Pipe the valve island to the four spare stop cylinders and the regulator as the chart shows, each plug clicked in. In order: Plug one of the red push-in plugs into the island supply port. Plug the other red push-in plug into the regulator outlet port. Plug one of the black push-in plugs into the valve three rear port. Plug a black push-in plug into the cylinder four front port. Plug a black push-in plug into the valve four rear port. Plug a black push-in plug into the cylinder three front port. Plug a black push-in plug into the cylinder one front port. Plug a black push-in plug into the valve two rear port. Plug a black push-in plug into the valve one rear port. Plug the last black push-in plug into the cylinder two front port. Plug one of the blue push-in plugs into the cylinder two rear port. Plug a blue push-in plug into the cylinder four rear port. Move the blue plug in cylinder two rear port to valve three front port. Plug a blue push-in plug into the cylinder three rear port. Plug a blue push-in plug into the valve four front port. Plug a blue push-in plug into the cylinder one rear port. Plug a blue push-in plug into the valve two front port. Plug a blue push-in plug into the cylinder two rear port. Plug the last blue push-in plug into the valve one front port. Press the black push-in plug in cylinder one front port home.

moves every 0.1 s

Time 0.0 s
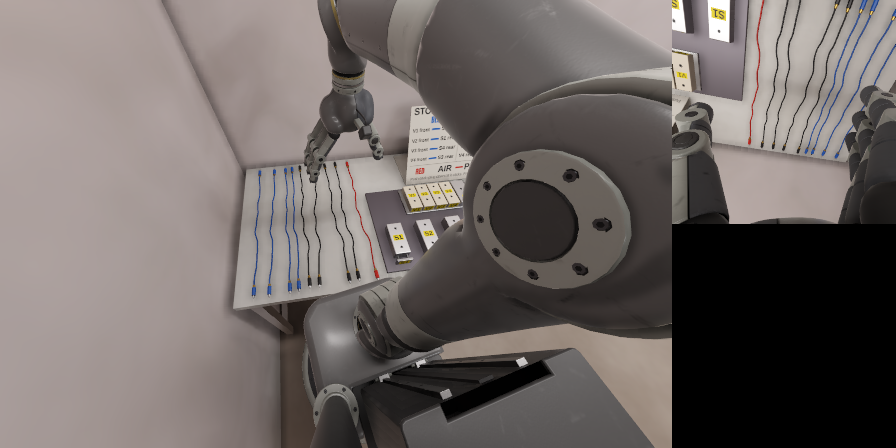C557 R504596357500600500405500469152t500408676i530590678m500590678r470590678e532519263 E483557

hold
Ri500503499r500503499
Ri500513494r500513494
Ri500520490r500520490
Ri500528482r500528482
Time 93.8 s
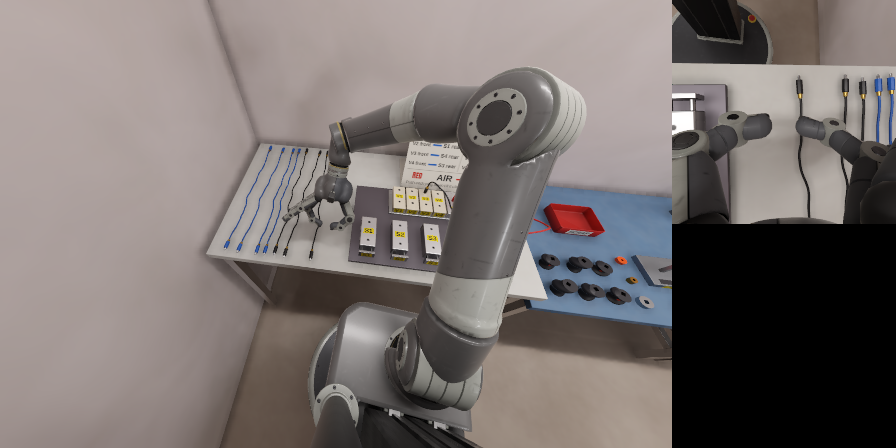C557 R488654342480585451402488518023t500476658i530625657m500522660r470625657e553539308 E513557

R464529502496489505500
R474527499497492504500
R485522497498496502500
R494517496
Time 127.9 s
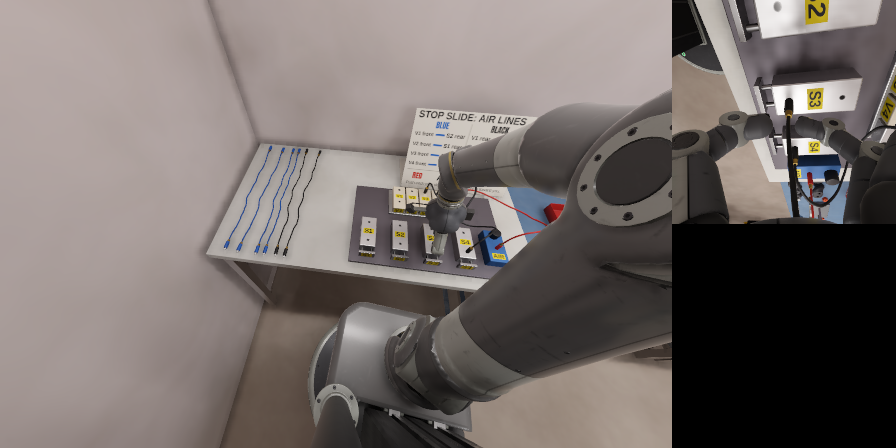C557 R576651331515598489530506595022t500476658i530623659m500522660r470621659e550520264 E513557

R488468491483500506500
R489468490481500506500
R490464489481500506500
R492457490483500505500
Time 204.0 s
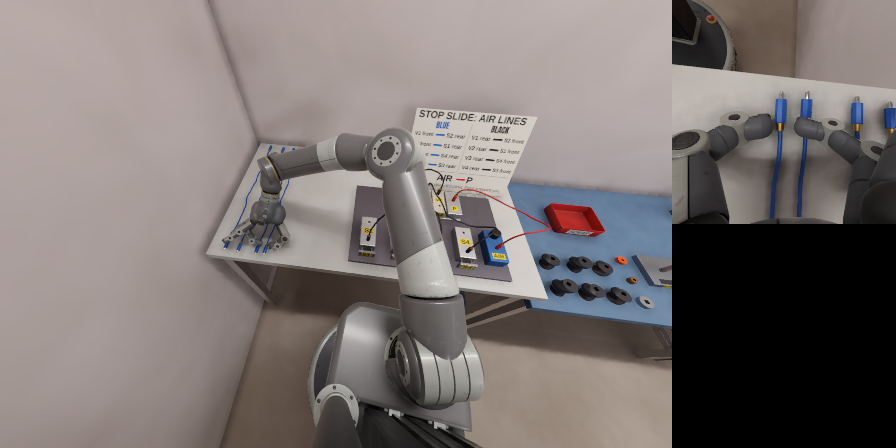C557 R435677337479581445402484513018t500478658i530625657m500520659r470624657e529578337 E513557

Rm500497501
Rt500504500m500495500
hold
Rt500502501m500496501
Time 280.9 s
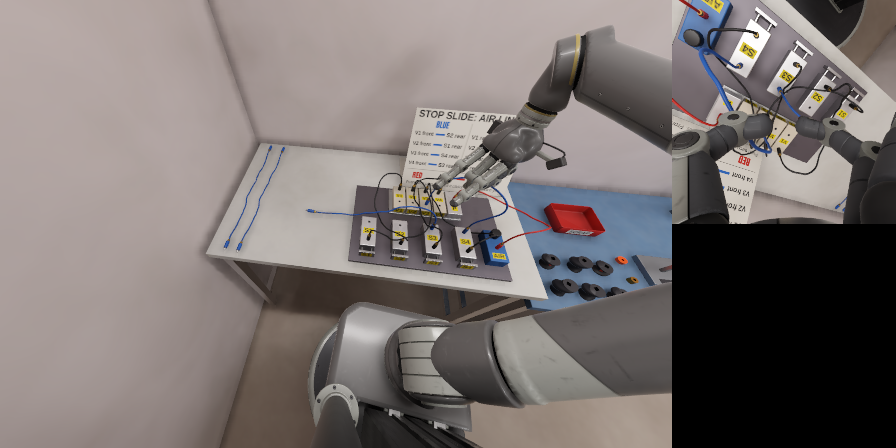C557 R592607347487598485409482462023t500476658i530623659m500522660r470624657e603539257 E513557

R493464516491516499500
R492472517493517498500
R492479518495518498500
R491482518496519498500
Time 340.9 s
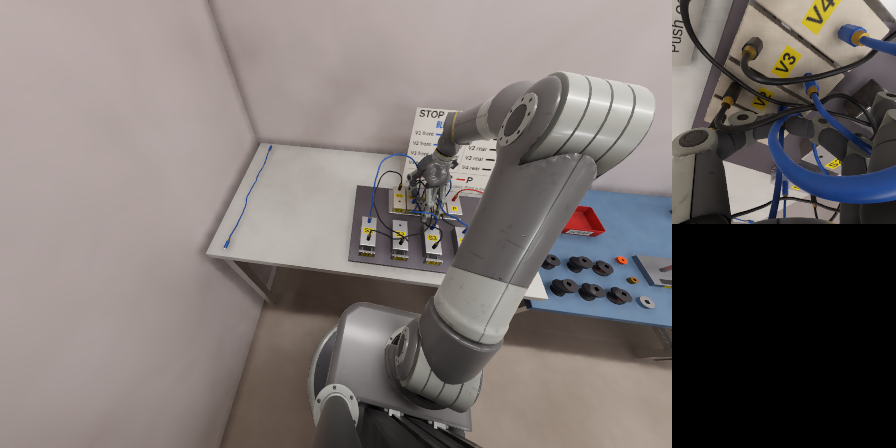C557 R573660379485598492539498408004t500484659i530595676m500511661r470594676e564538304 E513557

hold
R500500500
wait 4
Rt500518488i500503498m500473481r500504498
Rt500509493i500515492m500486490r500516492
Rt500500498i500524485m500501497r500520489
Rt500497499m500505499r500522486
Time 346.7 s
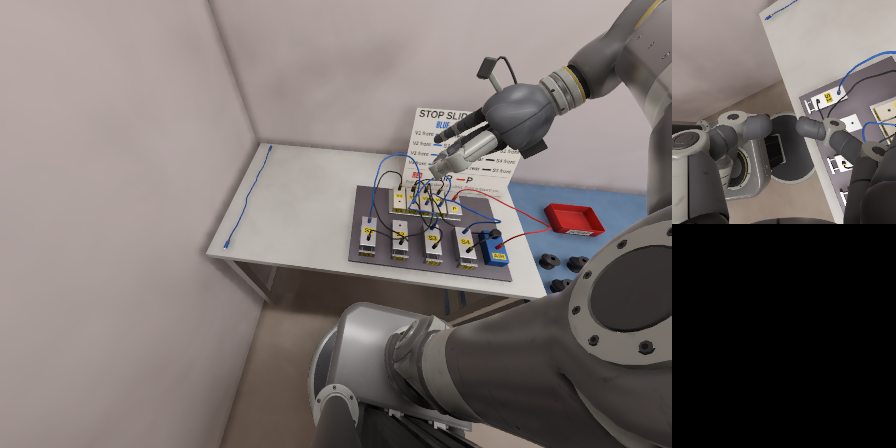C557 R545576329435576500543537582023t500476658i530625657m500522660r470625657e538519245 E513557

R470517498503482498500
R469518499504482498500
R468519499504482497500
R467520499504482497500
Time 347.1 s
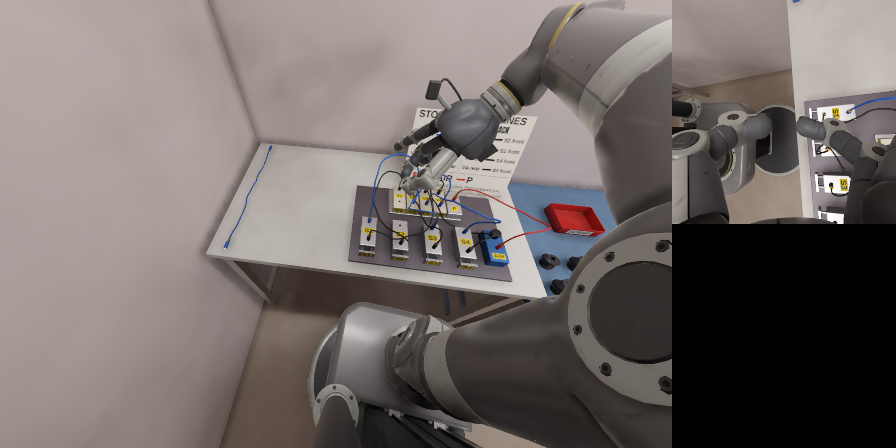C557 R531584327440578486519531593023t500476658i530625657m500522660r470625657e538519245 E513557

R466521500504483498500
R466521500504483499500
R466522500504482499500
R465522500505482500500
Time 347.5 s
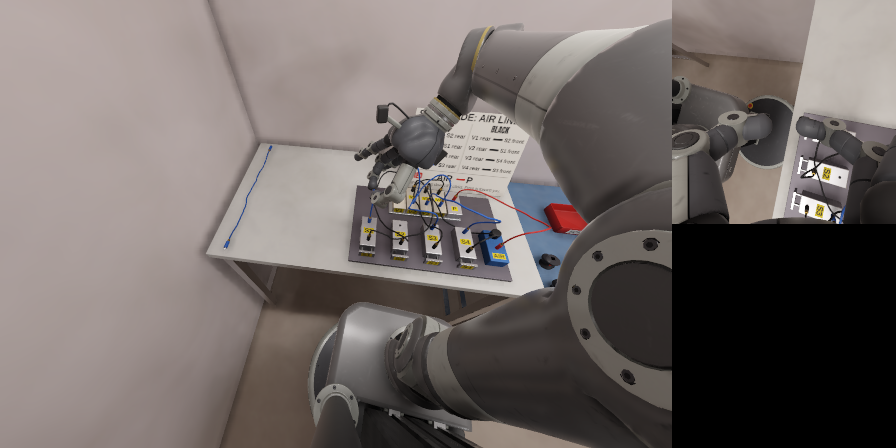C557 R516594327447581475493526596023t500476658i530625657m500522660r470625657e539519249 E513557

R464523501505483500500
R463524500505483500500
R463525500504483501500
R462525501504483502500
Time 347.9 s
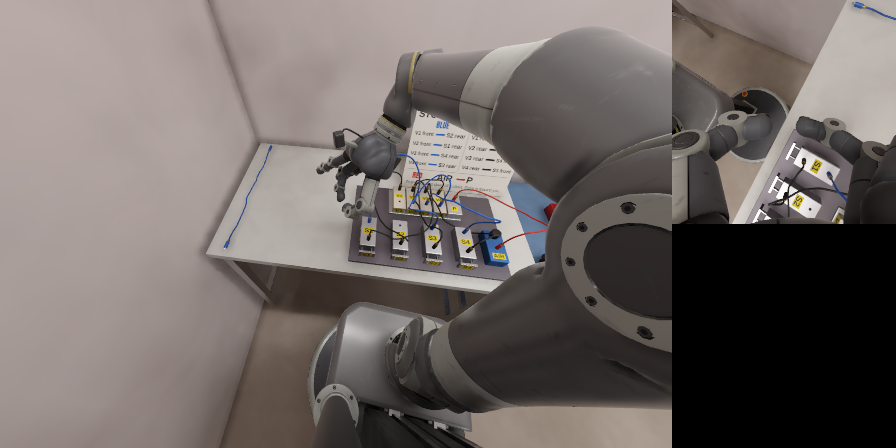C557 R500605327455582466467520592023t500476658i530625657m500522660r470625657e542519256 E513557

R461526502504483503500
R460528502504483503500
R459529501504483503500
R459529502504482503500
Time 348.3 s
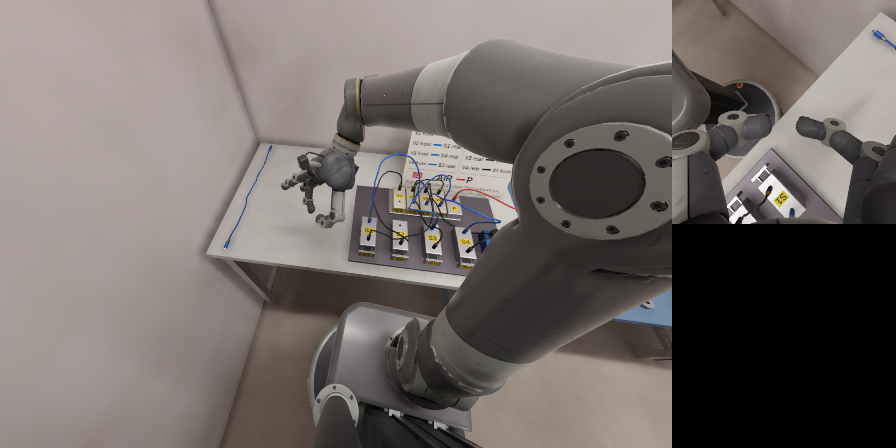C557 R482617327462582458442514580023t500476658i530625657m500522660r470625657e544521272 E513557

R458530502503483504500e503516548
R457531503502483504500e499520552
R457532503501484504500
R456532502501484504500
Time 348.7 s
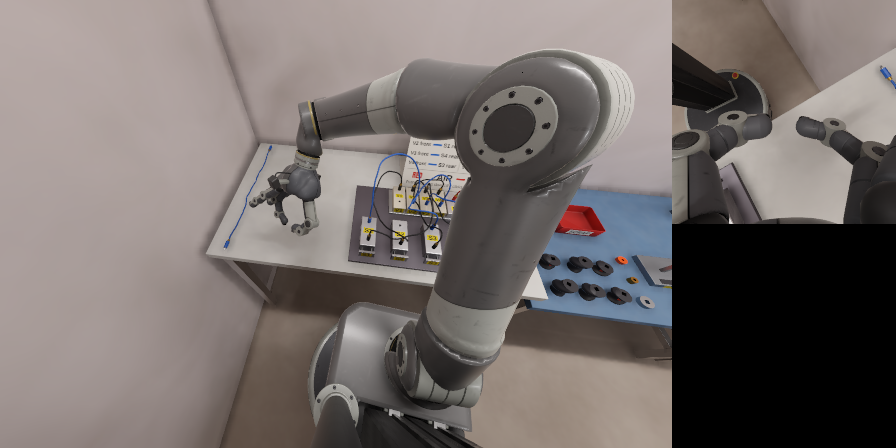C557 R464631327470581450422509562023t500476658i530625657m500522660r470625657e542530295 E513557

R457533503501484504500
R458533504500485504500
R459534504500485504500
R460535503500485504500
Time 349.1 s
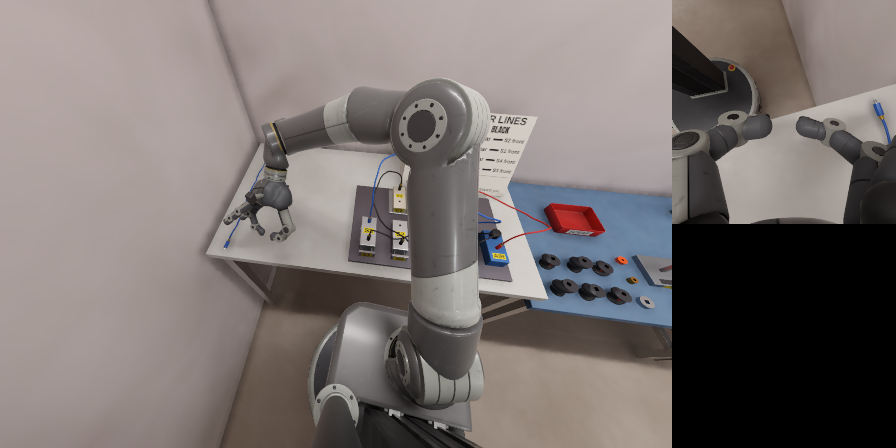C557 R445645328479579443409505540023t500476658i530625657m500522660r470625657e531546315 E513557

R461537502500486504500
R462538503500487503500
R472529503500491502500
R488514502500496501500
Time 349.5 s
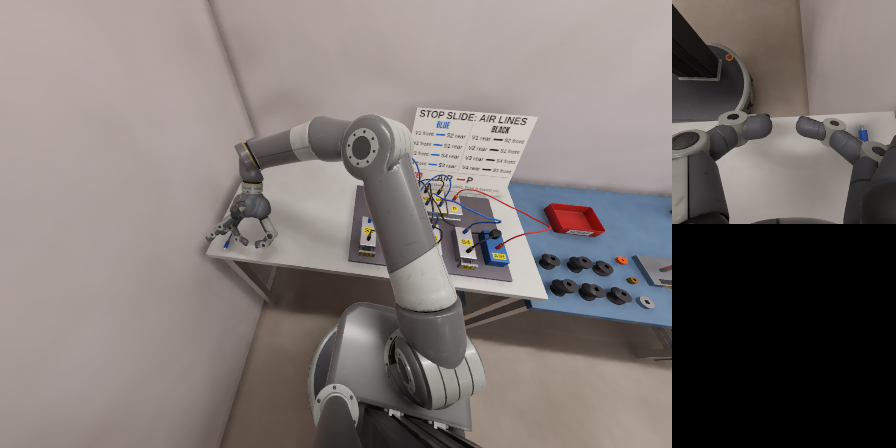C557 R430660328488577438402502521023t500476658i530625657m500522660r470625657e516564326 E513557

R500502501
hold
hold
hold
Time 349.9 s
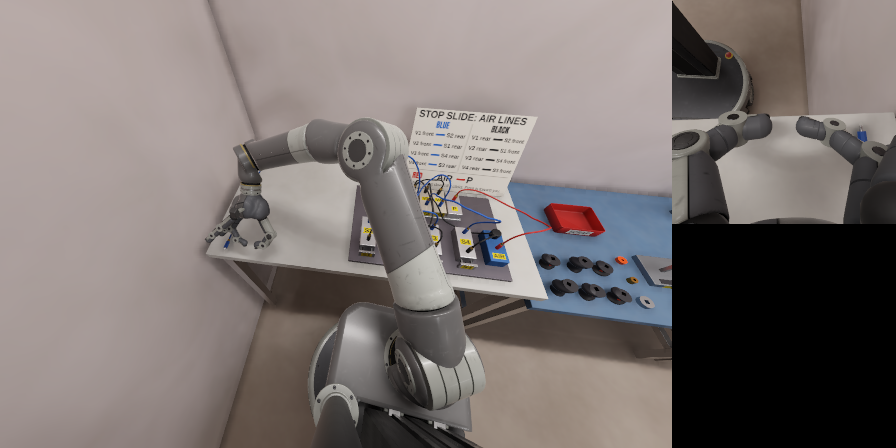C557 R429661328488578438402502521023t500476658i530625657m500522660r470625657e515565326 E513557

hold
R501499501
hold
R500499501
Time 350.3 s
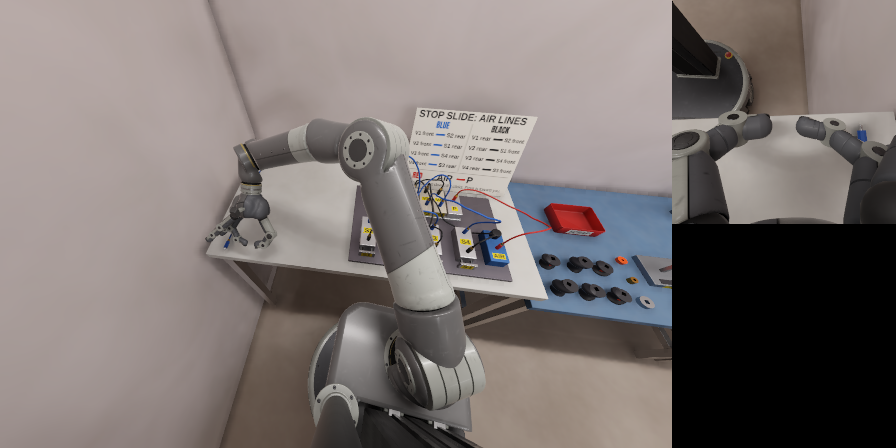C557 R430661329488578438402501521023t500476658i530625657m500522660r470625657e515565326 E513557

hold
hold
R491514500500497501500
R483526501499494501500
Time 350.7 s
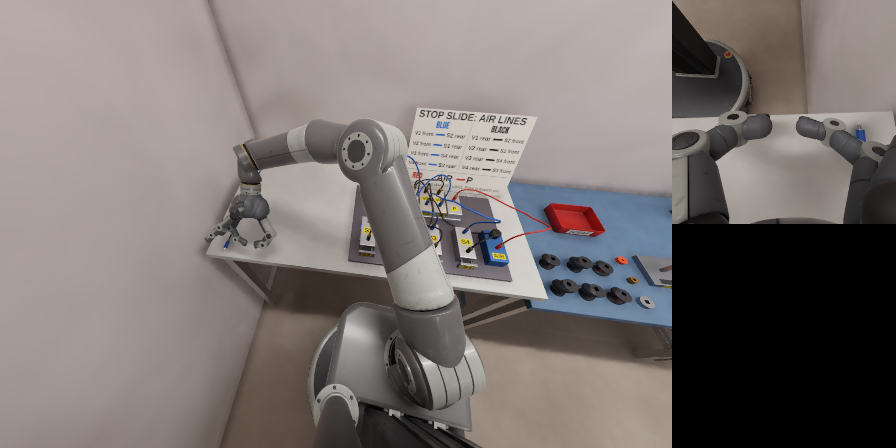C557 R428662329488578438402501519023t500476658i530625657m500522660r470625657e513567328 E513557

R485527501499494501500
R492519500
R499510499
R500506500
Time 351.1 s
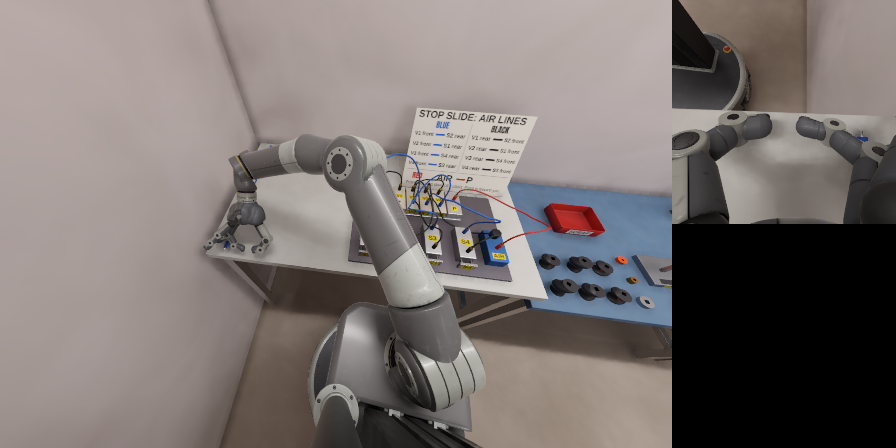C557 R424671329491577437401500514023t500476658i530625657m500522660r470625657e507575330 E513557

R500504500
R500503500
R500502500
R500502500
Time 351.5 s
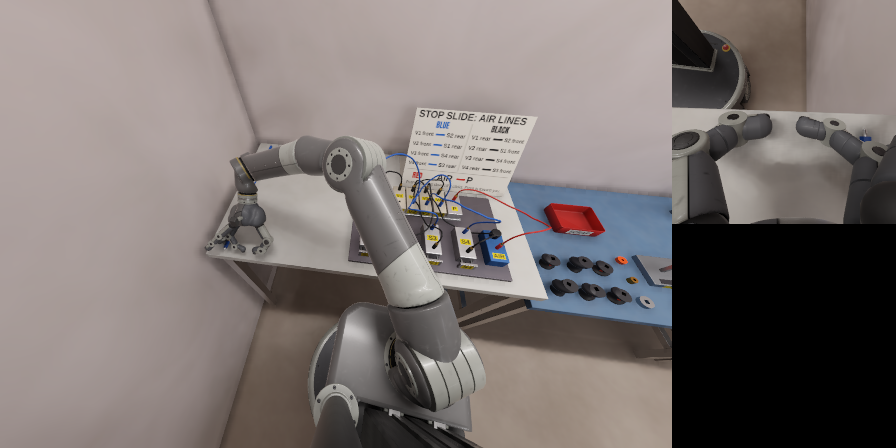C557 R424673329491577437401500514023t500476658i530625657m500522660r470625657e508576330 E513557

hold
hold
R502500500
R504500499
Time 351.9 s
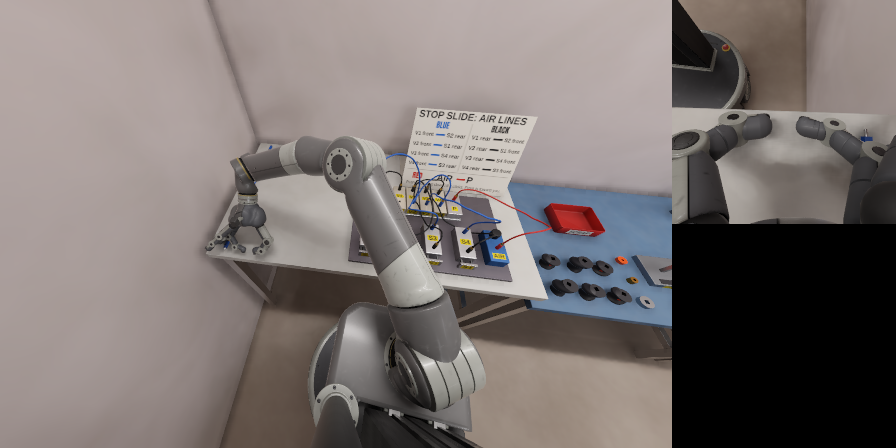C557 R424673329491577437401500514023t500476658i530625657m500522660r470625657e508576330 E513557

R505500499
R505499499
R505499500
R505500500
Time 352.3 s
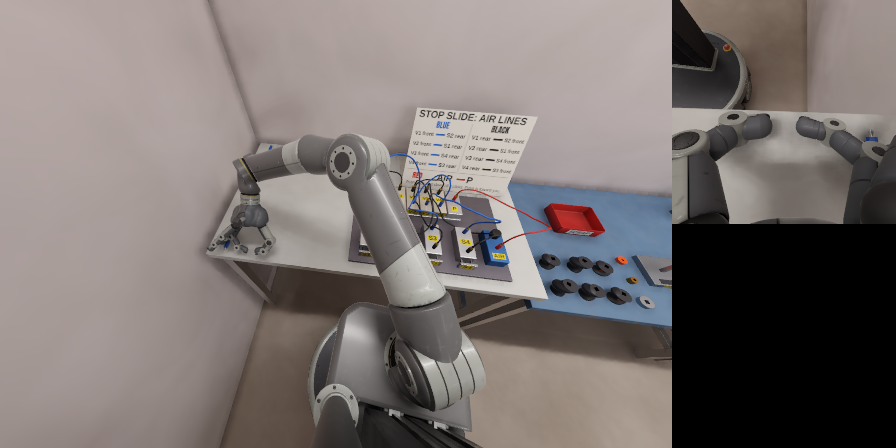C557 R426673329491577437401500514023t500476658i530625657m500522660r470625657e509575330 E513557

R507500499
R509500498r500501499
R513500498
R517500498
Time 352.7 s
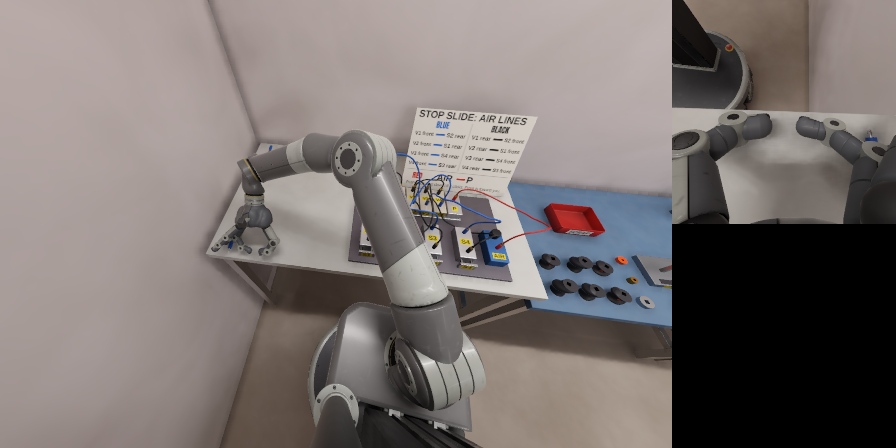C557 R430673328491577437401500514023t500476658i530625657m500522660r470625656e512572330 E513557

R519499498
R519499497r500499501
R518500497
R518500497
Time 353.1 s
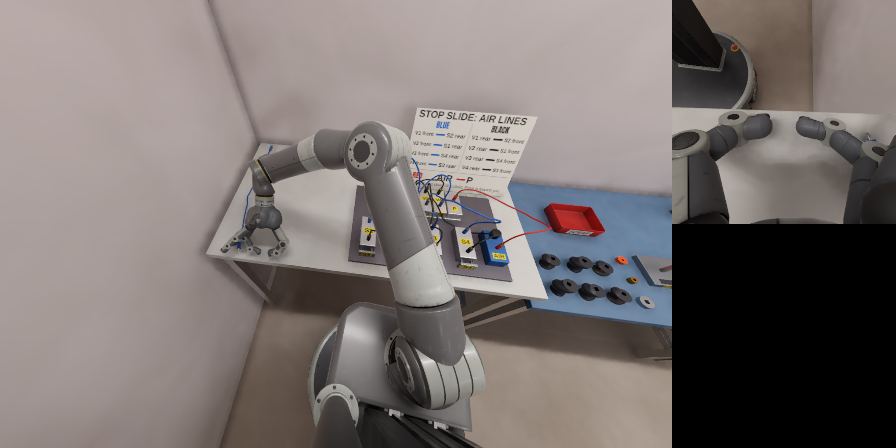C557 R438673327491577437401499514023t500476658i530625657m500522660r470626656e519568330 E513557

R517500497r500500499
R514500498
R510500498r500499500
R507500499
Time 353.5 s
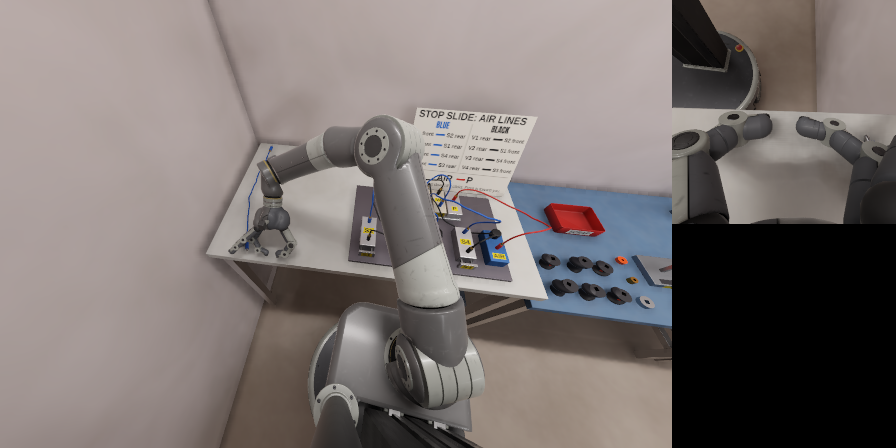C557 R444673326491577437401500514023t500476658i530625657m500522660r470625656e523565329 E513557

Rr500502499
R501498500
R497489502500499500500r500499501
R492480506
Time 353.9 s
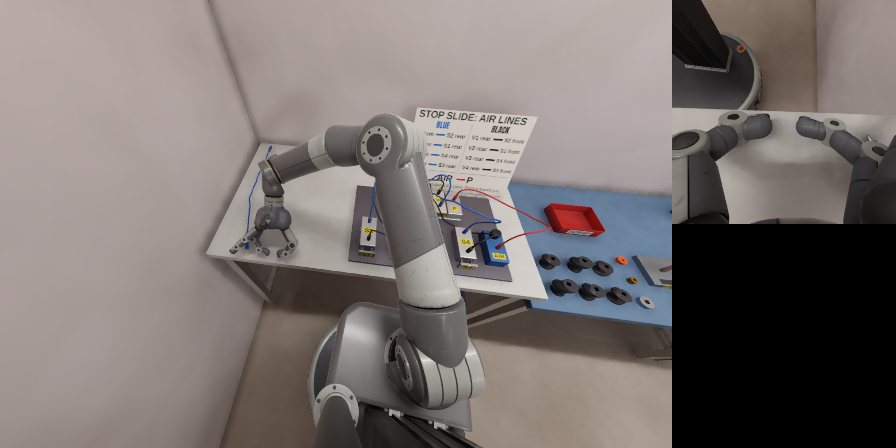C557 R445671326491577437401499514023t500476658i530625657m500522660r470627655e523564329 E513557

R480477515502499501500r500498502
R468481524503498502500
R459488529503498502500
R458496530503498502500
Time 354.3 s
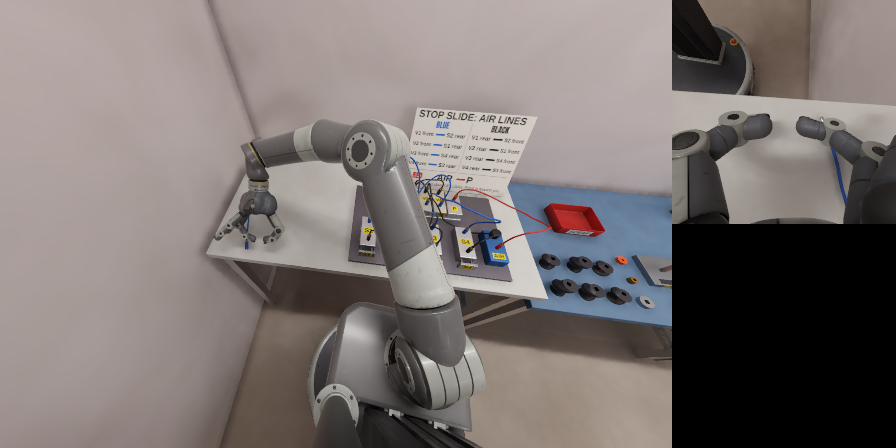C557 R432663336491579439401497511023t500476658i530625657m500522660r470625656e515569329 E513557

R463501527503498503500
R469503522503499503500
R477505517503499502500
R485507511
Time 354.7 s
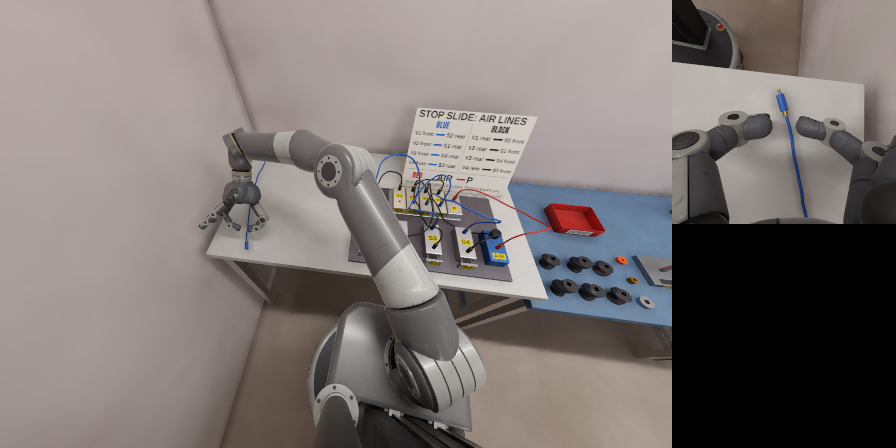C557 R418664346490581442401493508023t500476658i530625657m500522660r470625657e502581329 E513557

R493505505
R498502502
hold
hold
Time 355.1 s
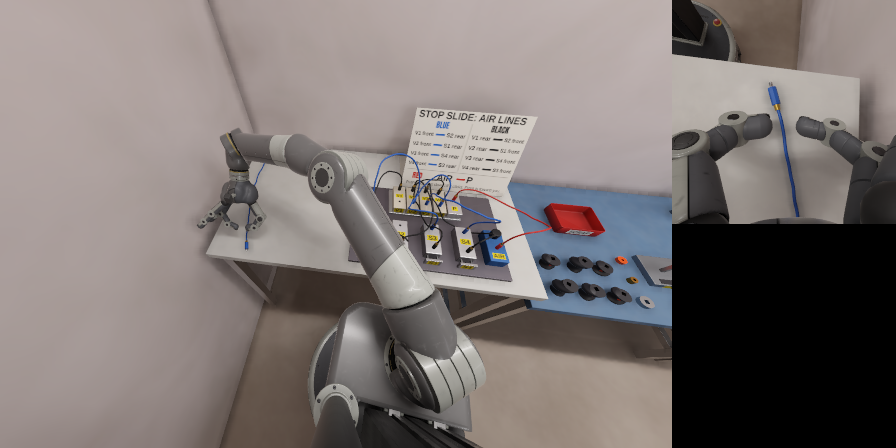C557 R416665347489581443401493508023t500476658i530625657m500522660r470625657e500584329 E513557

hold
R501501498501496501500
R501503495502492502500
R500507492503487502500
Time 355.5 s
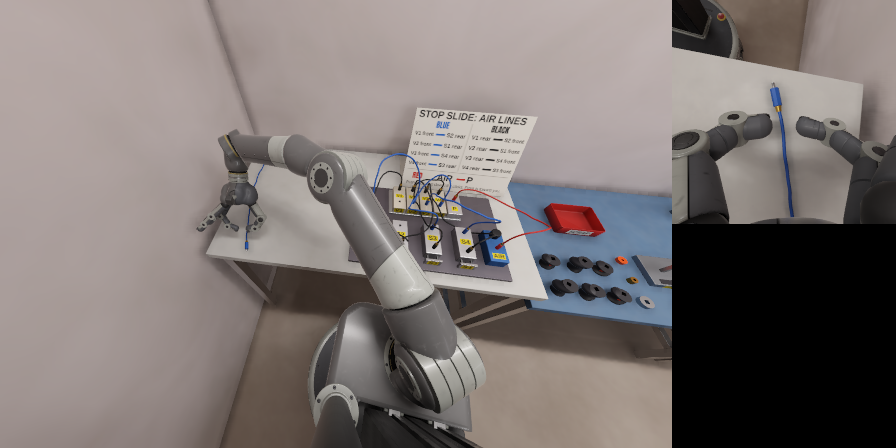C557 R417666346492582444400491500023t500476658i530625657m500522660r470625657e499583329 E513557

R500509490504484503500
R500512489504483504500
R501513490503484504500
R500514491502487503500
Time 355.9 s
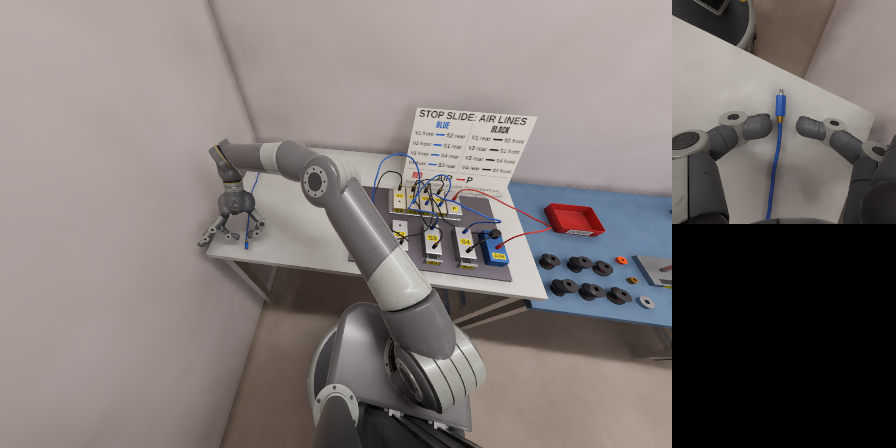C557 R417672342501585447404486475023t500476658i530625657m500522660r470625657e496584327 E513557

R500515493502490502500
R500514496501493501500
R501511498
R500506499
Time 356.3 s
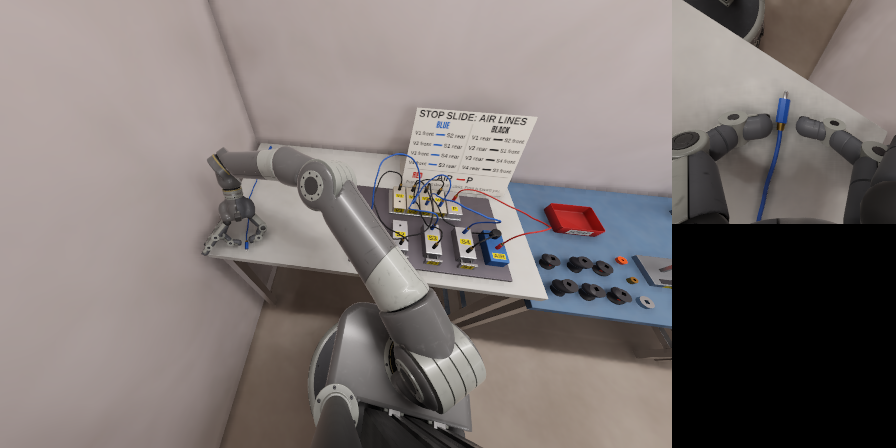C557 R417677340505585448407485467023t500476657i530625657m500522660r470625657e494587327 E513557

hold
Rt500499501
R500501500t500503501m500496500
Rt500504501m500495500
hold
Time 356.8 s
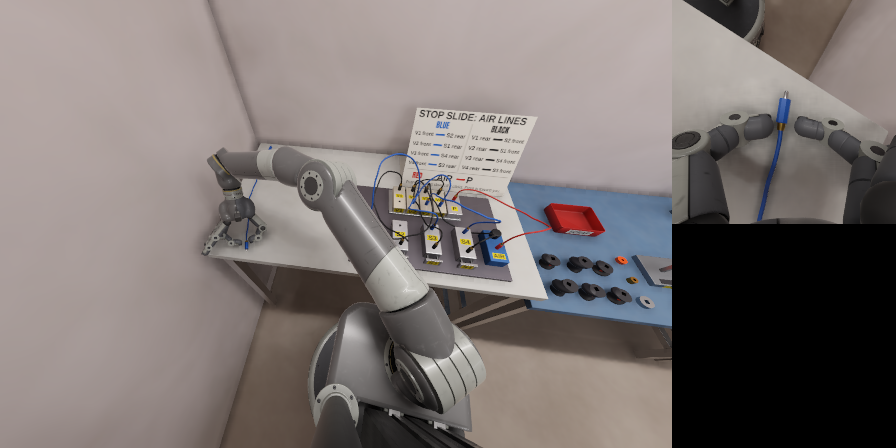C557 R417677340505585448407485467018t500478657i530625657m500520660r470625657e494587327 E513557

Rt500503500m500495500
Rt500503500m500495500
hold
Rt500503500m500495500
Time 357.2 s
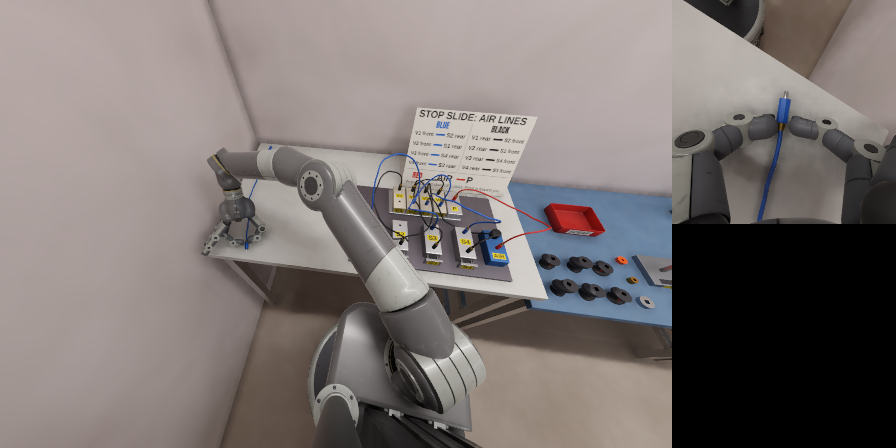C557 R417678340505585448407485467009t500482657i530625657m500514660r470625657e494587327 E513557

Rt500503500m500495500
Rt500503500m500495500
Rt500501499i500499501m500496498
Rt500508495i500494505m500486490r500496503
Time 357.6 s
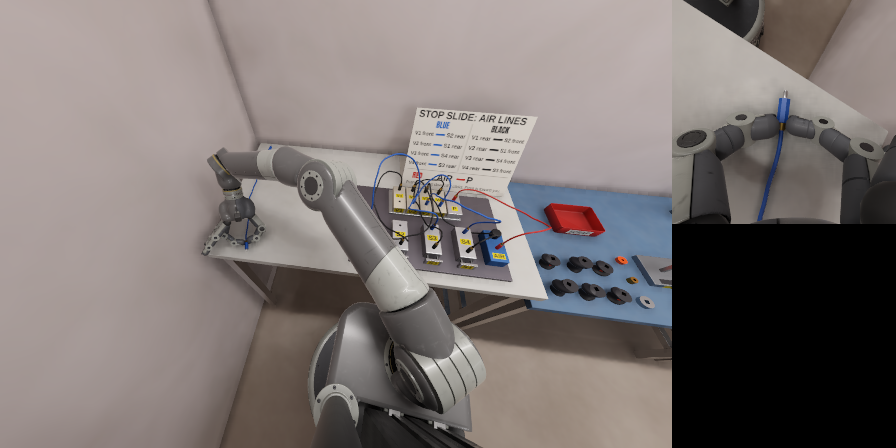C557 R417677340504585448407485467006t500483658i530625657m500512661r470625657e494587327 E513557

Rt500514491i500493506m500476483r500493506
R500500500t500515491i500493506m500476483r500492507
R500497500t500516490i500492506m500474481r500492506
R500492500t500515490i500492506m500476483r500492506
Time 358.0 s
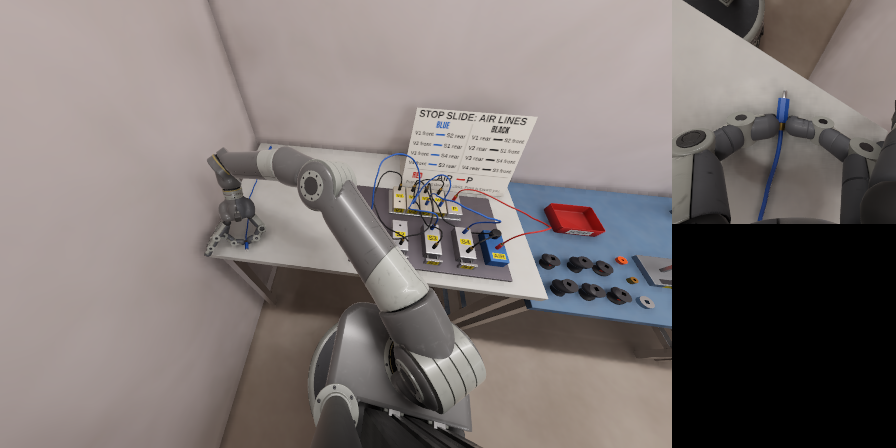C557 R417677340505585448407485467005t500483658i530617664m500511660r470617664e494587327 E513557

R500486500t500512492i500492506m500481487r500492506
R501483499t500509494i500492505m500486491r500492505
R501484499t500507495i500492505m500488493r500492505
R500487500i500492505
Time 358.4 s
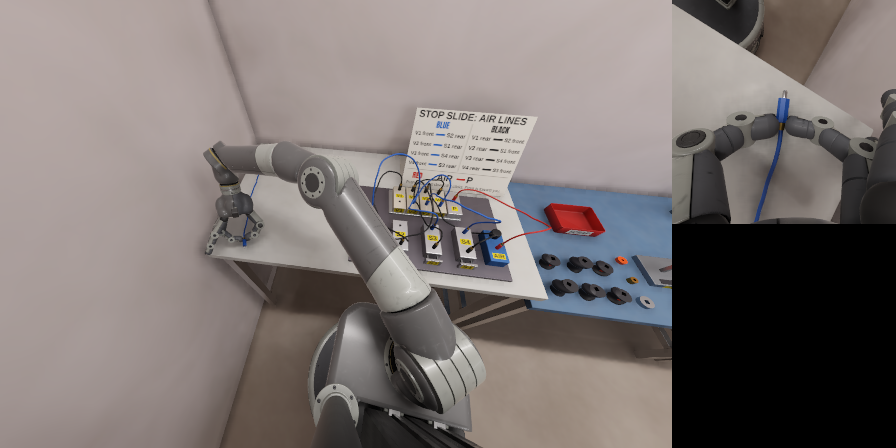C557 R417671340504586448407485467005t500483658i530607671m500511660r470606671e495583326 E513557

R500493500i500492504r500494503
hold
Rr500495503
Ri500496502r500495502
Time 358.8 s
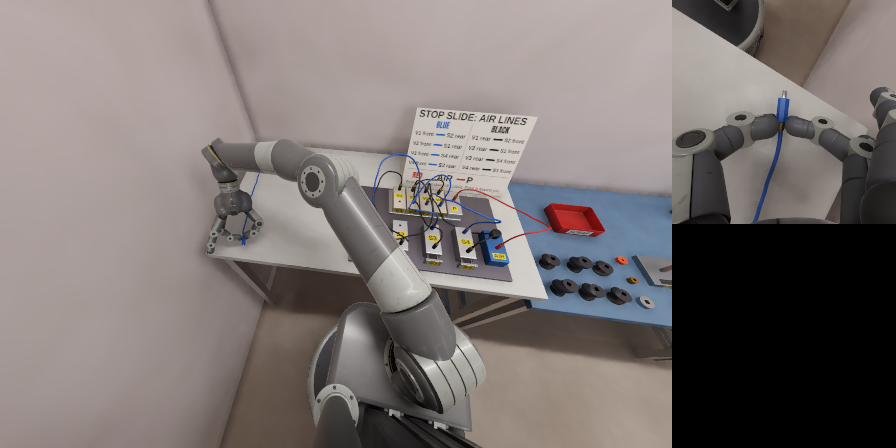C557 R417669340504585448407485467005t500483658i530599675m500511660r470601674e495582326 E513557

hold
hold
Ri500498501r500497501
R500500499
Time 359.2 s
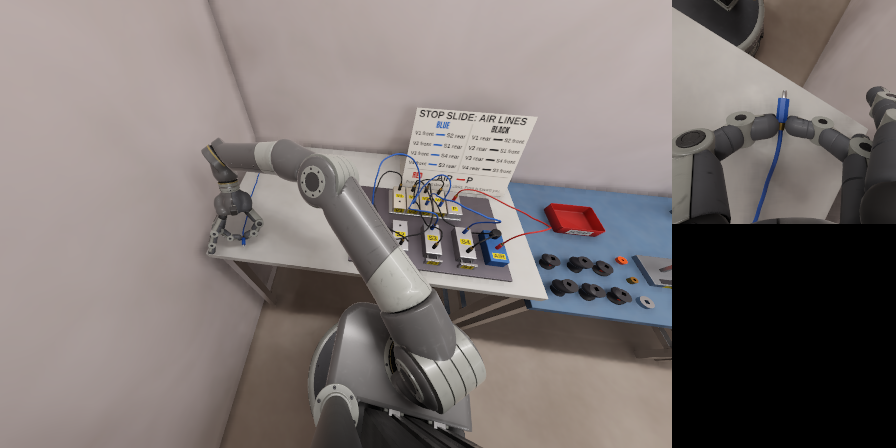C557 R417669340504585448407485467005t500483658i530596676m500511660r470596676e495582326 E513557

hold
hold
hold
R503494496500501501500
R508488491500502501500
